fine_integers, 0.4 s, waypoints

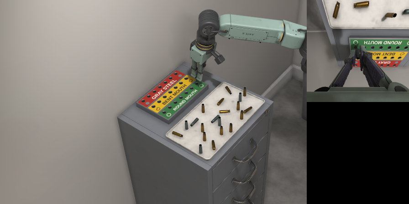R 796 -89 869, 21 0 -98, 0 100 0, 9. Base. Camera -59 950 1998, 54 -50 -68, -74 -66 -10
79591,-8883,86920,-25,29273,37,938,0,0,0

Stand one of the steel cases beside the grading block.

89177,-12189,85668,-24,29147,-39,670,-8,4,1
